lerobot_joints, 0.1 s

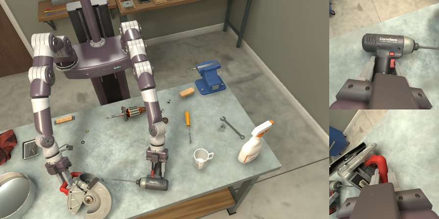R joints 14 49 49 35 48 19 -29, 673 -284 967, 58 11 -81, -34 -87 -36, 22. L joints -2 90 -10 48 32 21 -55, 738 118 928, 53 -21 -82, -49 -86 -9, 51. Torso joints 838. Base. Camera 1210 42 2007, -60 16 -78, 30 95 -3
{"right_j1.pos": 13.8, "right_j2.pos": 48.9, "right_j3.pos": 48.8, "right_j4.pos": 35.4, "right_j5.pos": 47.9, "right_j6.pos": 19.0, "right_j7.pos": -28.7, "right_grip.pos": 24, "left_j1.pos": -2.4, "left_j2.pos": 90.2, "left_j3.pos": -10.1, "left_j4.pos": 47.9, "left_j5.pos": 31.5, "left_j6.pos": 21.4, "left_j7.pos": -55.4, "left_grip.pos": 54, "t1.pos": 837.7, "forward.pos": 0.0, "left.pos": 0.0, "turn_left.pos": 0.0}

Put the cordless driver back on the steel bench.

{"right_j1.pos": 13.8, "right_j2.pos": 48.3, "right_j3.pos": 50.0, "right_j4.pos": 34.8, "right_j5.pos": 48.6, "right_j6.pos": 18.7, "right_j7.pos": -30.0, "right_grip.pos": 0, "left_j1.pos": -2.2, "left_j2.pos": 90.0, "left_j3.pos": -10.1, "left_j4.pos": 48.0, "left_j5.pos": 33.1, "left_j6.pos": 21.4, "left_j7.pos": -56.9, "left_grip.pos": 45, "t1.pos": 838.0, "forward.pos": 0.0, "left.pos": 0.0, "turn_left.pos": 0.0}
